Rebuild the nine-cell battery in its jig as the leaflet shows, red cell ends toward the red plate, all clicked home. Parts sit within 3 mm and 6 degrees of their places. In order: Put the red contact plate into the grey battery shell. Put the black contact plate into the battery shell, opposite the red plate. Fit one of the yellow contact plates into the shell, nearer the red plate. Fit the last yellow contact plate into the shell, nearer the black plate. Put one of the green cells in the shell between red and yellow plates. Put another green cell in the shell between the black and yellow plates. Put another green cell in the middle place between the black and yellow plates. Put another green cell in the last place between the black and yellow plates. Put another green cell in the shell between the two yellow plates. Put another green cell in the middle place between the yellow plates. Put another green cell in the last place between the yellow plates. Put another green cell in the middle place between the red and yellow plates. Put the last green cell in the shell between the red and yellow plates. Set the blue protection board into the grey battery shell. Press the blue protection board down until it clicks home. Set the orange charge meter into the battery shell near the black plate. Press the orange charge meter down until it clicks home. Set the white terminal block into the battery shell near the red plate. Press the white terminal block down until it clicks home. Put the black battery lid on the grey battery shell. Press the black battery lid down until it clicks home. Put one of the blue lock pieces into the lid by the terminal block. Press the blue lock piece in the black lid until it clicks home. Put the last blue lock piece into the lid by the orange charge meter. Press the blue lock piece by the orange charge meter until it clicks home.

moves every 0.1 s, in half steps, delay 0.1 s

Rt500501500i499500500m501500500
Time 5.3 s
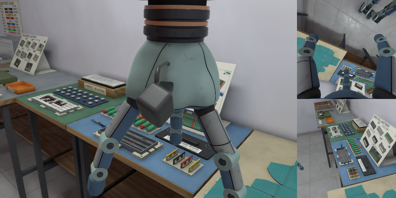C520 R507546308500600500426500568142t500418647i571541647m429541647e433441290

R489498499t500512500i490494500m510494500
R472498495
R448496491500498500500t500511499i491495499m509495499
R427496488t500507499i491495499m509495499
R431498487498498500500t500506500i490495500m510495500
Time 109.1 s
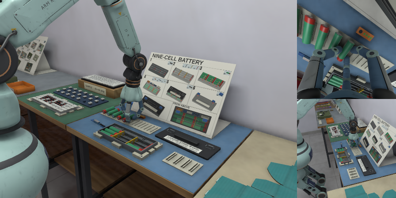C520 R482609482491599508576512437023t500479646i516510645m484510646e456473443

R499466482500482500500t500505499i497497499m503497499
R498462459500460502500
R496470437501436504500
R494480419498418507500
R494488411499410511500
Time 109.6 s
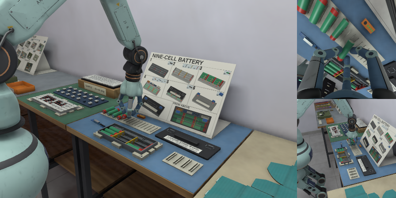C520 R481600471487599504594513469021t500480647i515510646m486510646e455465435

R495492406500406515500
R494498404503406518500
R494500404505406519500
R495502415507414519500
R496508427506426517500
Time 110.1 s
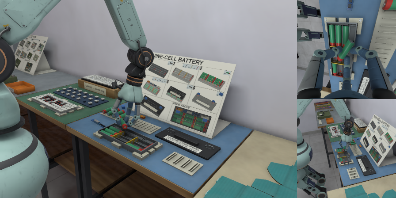C520 R479599446476597491582525551021t500480647i515510646m486510646e459463427

R497516449507448511500
R497520472505474505500
R499518488500488502500
R501512498
R504508499
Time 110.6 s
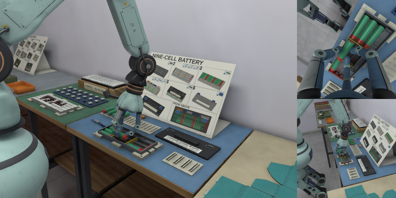C520 R479603436473595487559528576021t500480647i515510646m486510646e462465426

R503508497
R501508498497500497500
R500508500494500491500
R498508500491500488500
R497506503489500488500
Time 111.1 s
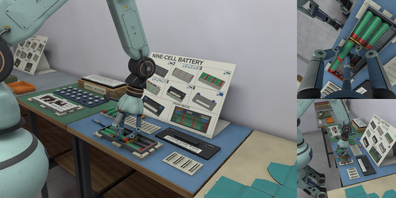C520 R480605435477596483559528575021t500480647i515510646m486510646e462467428

R497504503491500490500
R499504502
hold
hold
Rt500504498
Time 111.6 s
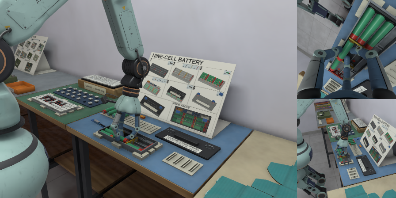C520 R479606436482596478561528574021t500480647i515510646m486510646e461467430

Rt500503498i500498499m501498499
Rt500500499i503500500m497500500
Rt500497500i505502501m494502501
Ri505502501
Ri505501501m495501501
Ri502501501m498501500
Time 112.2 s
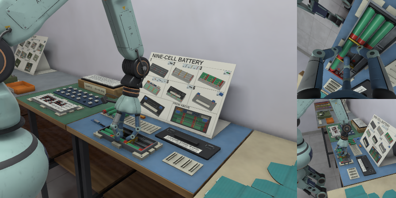C520 R479606436482596478561528574028t500477647i518511646m481511646e461467430

Rm499500500
hold
hold
R500486500500502498500
R500470508500508498500
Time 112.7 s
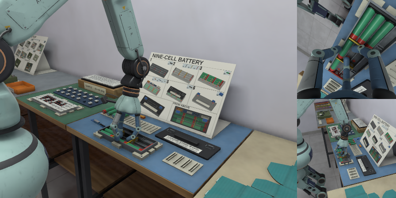C520 R479606436482596478561528574031t500476647i520512647m480512646e460466430

R497466536498530492500
R496472565497554486500
R495480586500574484500
R494490597504584483500
R494494599506588484500
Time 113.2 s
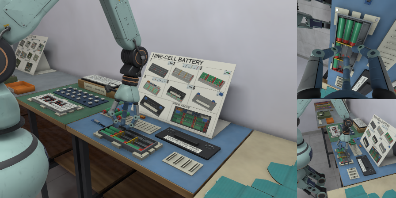C520 R478599451485598485590520538031t500476647i520512647m480511646e454463433

R495496600509590487500
R495500600510590489500
R495502600511590493500
R494508590509582496500
R497516577506568499500
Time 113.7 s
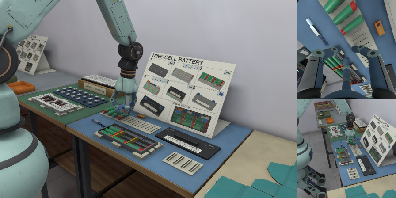C520 R476598479490599504591511459031t500476647i520512647m480511646e450466440

R498524548502542501500
R499528519502518501500
R499526504502506500500
R500526500
R500522500
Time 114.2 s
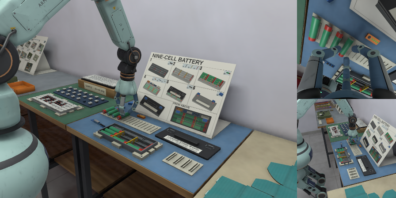C520 R476605488491599508576512436031t500476647i520512647m480511646e452471445

R500518500
R500514500
R500510500
hold
Ri501501500
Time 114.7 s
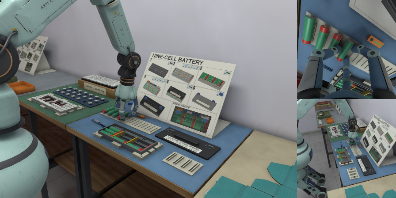C520 R476608488491599508576512436030t500477647i520511646m480511646e453473446

Rm500501500
hold
Rt500505500i495498500m505498500
Ri491496500m509496500
Rt500505500
Rt500503498i498499498m503499498
R500502502t500504497i499498497m504498497
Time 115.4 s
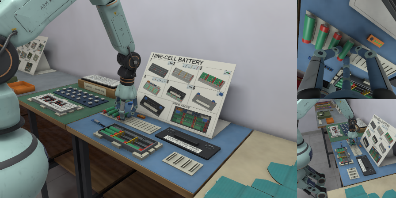C520 R476608487491599508576512436023t500479648i514510647m483510647e453473446

R500492502
R501478498500496500500t500508498i496496498m505496498
R503466479502480500500
R505462455502460500500
R509468432502436501500
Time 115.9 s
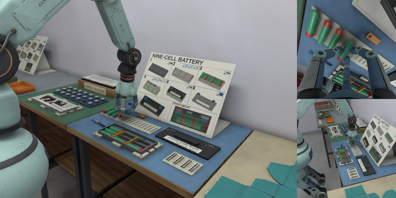C520 R476603485491599508582512445021t500480647i514510645m485510646e452470443

R511480413501416504500
R511490406502408508500
R513494404502406510500
R512496402505406511500
R512498402507406513500
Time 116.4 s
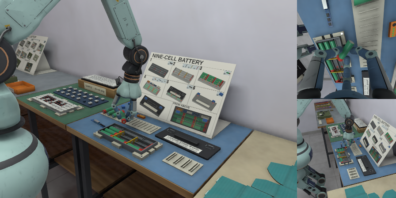C520 R480599457481598499594518530021t500480647i514510645m485510646e456463431

R512504410507414511500
R510510425508428508500
R506518451506452507500m503495498
R503522472503472503500
R501516489
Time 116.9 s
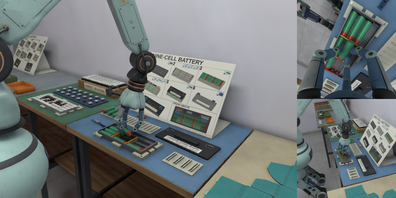C520 R482602440477597494561520577021t500480647i514510645m485510646e461464425

R501512498m504496498
R504508499
R503506497
R501508498497500495500
R500508500492500492500
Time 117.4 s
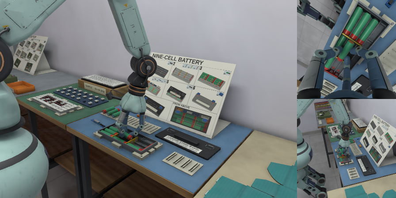C520 R482605439478597492561520577021t500480647i514510645m485510646e462466426

R499508502489500488500
R497510505491500488500
R497508503494500491500
R498504500497500495500
hold
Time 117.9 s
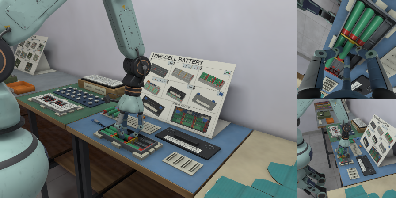C520 R482607440486598485562520576020t500481647i514510645m485511646e461466429

hold
Rt500504499i497497499m503496499
Rt500501500i499499500m501499500
Rt500499500i501500500m499500500
Rt500496500i503501500m497501500
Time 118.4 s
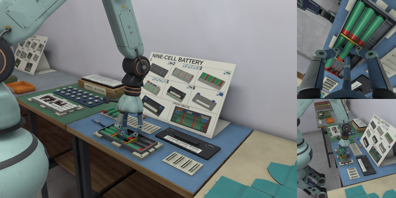C520 R482607440487598485563520576021t500481647i514511646m485511646e460466430

Ri504501500m496502500
Rt500496500m497501500
Rt500496501i502500500
Rt500495501
hold
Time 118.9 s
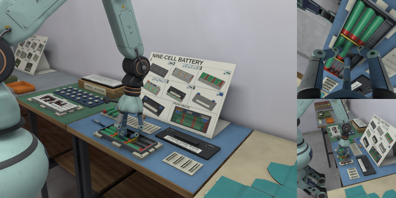C520 R482607440487598485563520576027t500479646i518512646m482513646e460466430

Rt500494502
Rt500494502
Rt500493502
hold
R498498499t500493502
R498486499t500493503
R497472505500494500500
R492466535505472503500t500499500
R484468566512448507500t500504498i501500500m499499500
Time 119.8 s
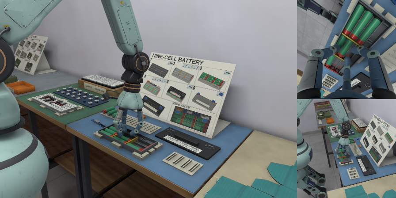C520 R481602443487598485555519581032t500472649i518512646m482513646e457463429

R476478591518428508500i502499500m498499500
R471488604524416506500t500503499
R472494608528412505500
R472496608528410503500t500501500
R472498608527410499500
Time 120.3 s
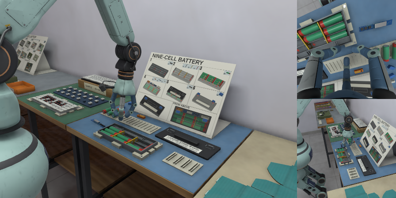C520 R474598471489599498481500598030t500476647i520511646m480512646e449463437

R470500609526412497500i501500501
R473508598522422496500
R479516580515436496500
R488522551510458498500
R495526522504482499500
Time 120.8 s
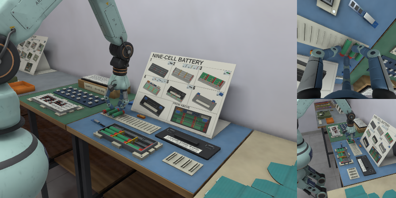C520 R467600493491599507426488567031t500476647i521512647m480512646e446467445

R499526504502494500500
R500526500
R500522500
R500518500
R500512500
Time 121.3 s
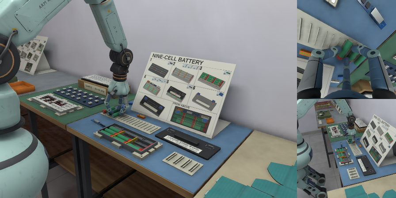C520 R467607495490599508423488563031t500476647i521512647m480511646e448473449

R500508500
hold
R500502500m499501501
hold
hold
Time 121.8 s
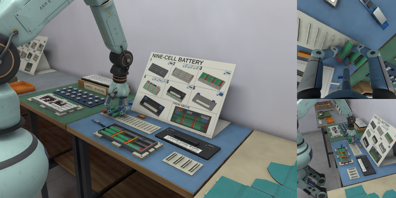C520 R467608495491599508423488563031t500477646i521511647m480511646e448473450

Rt500510500i495497500m509495500
hold
Rt500503500i494497500m505497500
Rt500499499i494496499m505496499
Rt500505498i496498498m504496498
Rt500509497i493496496m508494496
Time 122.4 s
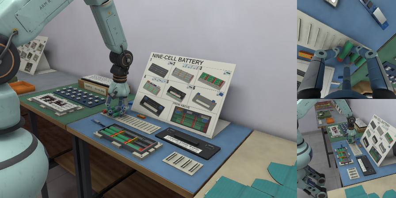C520 R467608495491599508423488563023t500479647i516510648m485510648e448473450

R500496500t500510497i494496496
R498484500
R503472489498510500500
R512464466497530503500
R521468439493552506500
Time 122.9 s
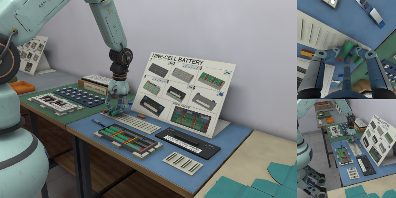C520 R468604493491599507427488568019t500481647i513510646m487510647e447469446

R532476415488574509500
R536486400484588510500
R538492397482590511500
R537494394480592509500
R537496394478592510500
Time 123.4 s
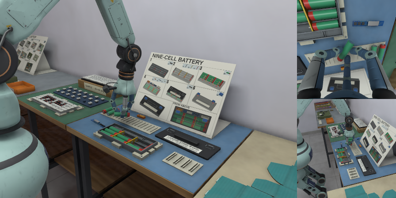C520 R477599468486599504494496600019t500481647i513510646m487510647e453463433

R534502400479586507500
R531508413481574505500
R522514434484556502500
R513520462490534501500
R506518484496516499500
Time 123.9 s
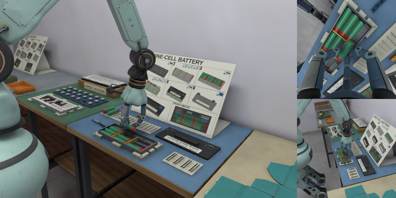C520 R484600446481598499556511582019t500481647i513510646m487510647e459463426

R503514495
R501510498
R503508497
R503506497498500499500
R502508500494500493500
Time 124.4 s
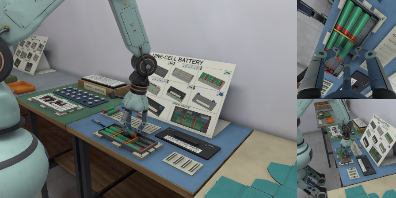C520 R486604443482598498562513577019t500481647i513510646m487510647e462466426

R499508502491500490500
R497506503489500488500
R497504503491500488500
R499504502
R499504502
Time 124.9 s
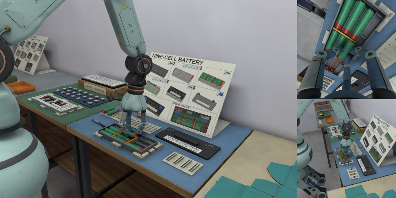C520 R486606444491599491563513576019t500480647i513510646m487510647e460466429

R498504500500500498500
hold
hold
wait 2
Rt500504499i498498499m503497499
Rt500499500i499500500m501500500
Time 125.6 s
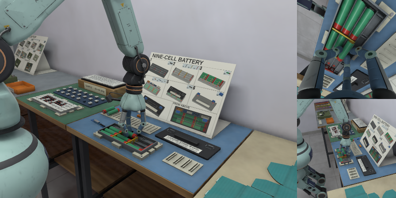C520 R486606444492599491564512576019t500480648i513510646m487510646e459465429

Rt500498500i502501500m498501500
Rt500495500i504502500m496502500
Rt500494500i507502500m493503500
Rt500495500i508501501m492503501
Rt500495500i505500501m491502501
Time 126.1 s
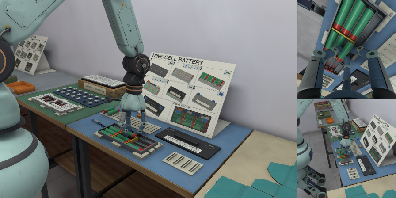C520 R486606444492599491564512576026t500478646i517512646m484511646e459465429

R500502498m494501501
Rt500495501
Rt500495501m499500500
Rt500495502
hold
Rm501500500
R498494500500498502500m502500500
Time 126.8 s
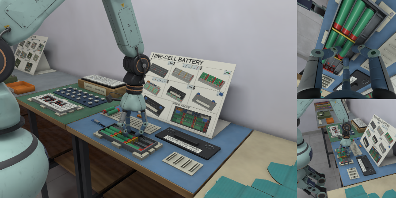C520 R486606444492599491563512576032t500477646i521512647m478512647e460466429

R499480502t500495502
R491470521502482501500t500499501i499500500
R477468554507456502500t500503500
R464476584512434505500t500504499
R456486602516420506500
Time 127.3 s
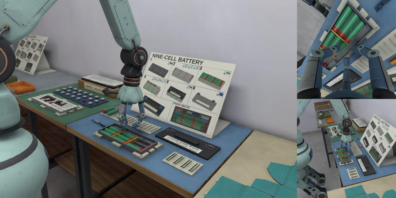C520 R481599454492599493537510592032t500475647i520512647m479512647e453462431

R454492609518414506500
R452494611519412503500
R452496609521412503500
R452498609523412500500
R455504605520416499500
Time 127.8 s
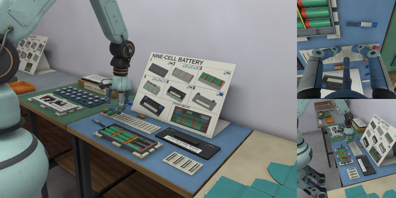C520 R467598485491600503456493590031t500476647i520512647m479512647e445464442

R461512590516426498500
R472520567510446498500
R486524535506472499500
R495526512504490499500
R499526502
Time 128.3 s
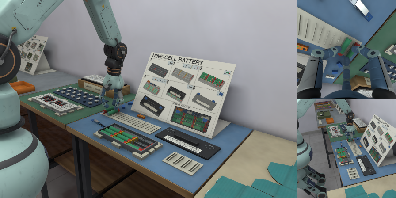C520 R461603500491599507423488563031t500476647i520512647m479512647e443470450

R500524500
R500522500
R500518500
R500510500
R500506500
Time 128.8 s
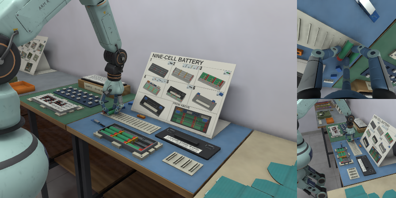C520 R461608500491599508423488563031t500476647i520512647m480511647e444473452

Ri501500500
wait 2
Rt500510500i491495500m509495500
Rt500503499i495498498m504498498
Rt500504498i494497497m506497497
Rt500505497i495496497m505496497
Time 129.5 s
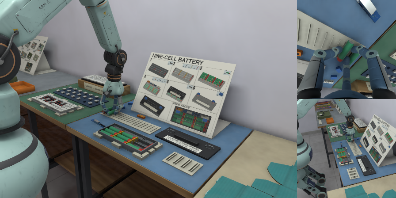C520 R461608500491599508423488563024t500479647i517511647m483510647e444474452

R500496500t500508498i496496499m505496499
R500484500t500507499i495496499m505496499
R505474488498506500500
R513468472499518502500t500506498
R526468448495532503500
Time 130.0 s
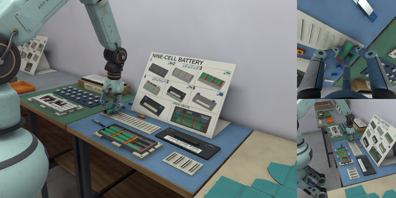C520 R461604498491599508426488566020t500480647i514510646m486510646e444470449

R538474422491548506500
R546484406488558509500
R550492398484564510500
R550496396482564509500
R551498394480564509500
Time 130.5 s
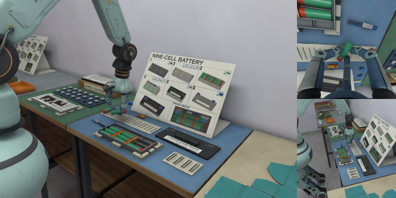C520 R473599475486599503468492594020t500480647i514510646m486510646e451464437

R553498393479566507500
R553498393479566505500
R552498396477564506500
R551500394476564504500
R547504403478560502500
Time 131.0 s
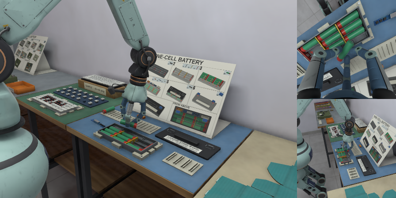C520 R487599446479598495528511595020t500480647i513510646m486510646e461464425

R540510415482550501500
R528516439487536499500
R518518464493520498500
R509516485498508499500
R503514495498504499500
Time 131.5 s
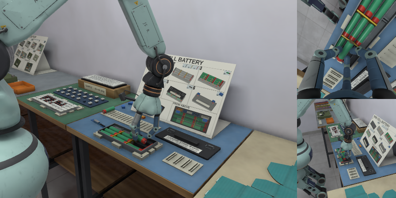C520 R495602429476597492559521578020t500480647i513510646m486510646e468468419

R502510500
R503508497
R503506497497498497500
R500508500494498493500
R499508502491500490500
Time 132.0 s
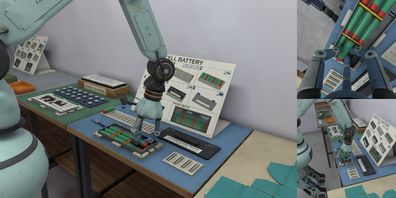C520 R496605428477597491560521577019t500480647i513510646m487510646e469469420

R497508503491500488500
R499506502493500489500
R499504502494500493500
R498504500
hold
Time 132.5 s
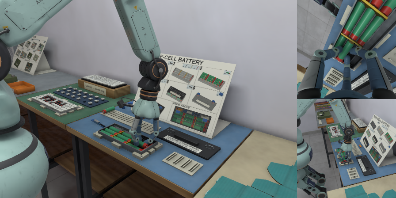C520 R496606428486598484562521575019t500480647i513510646m487510646e467469423

hold
hold
hold
Rt500502498i501498499m499498499
Rt500498499i505501500m495501500
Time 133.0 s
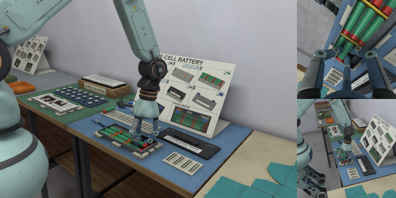C520 R496606428486598483562522575019t500480647i513510646m487510646e467469423

Rt500496500i507502501m493502501
Ri507502501m493502501
Ri505501501m495501501
Rt500496501i502500500
Rt500496501
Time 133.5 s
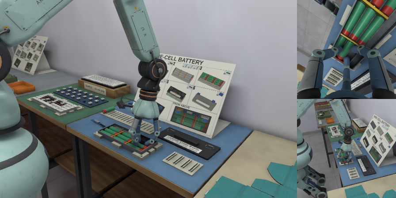C520 R496606428486598483562521575029t500479646i520512646m480512647e467469423

Rt500496501
Rt500496501
hold
Rt500495502
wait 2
Rm501500500
Rt500495502
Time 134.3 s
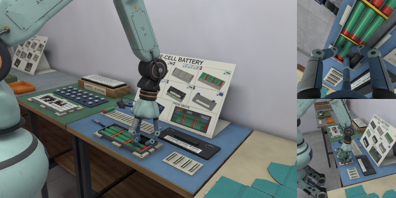C520 R496606428486598484562521575031t500477646i521512646m479512647e467469423

hold
R498500499
R498488499
R497476505500504500500t500495502
R487468528499516496500t500501500
R473470554499532494500t500503499
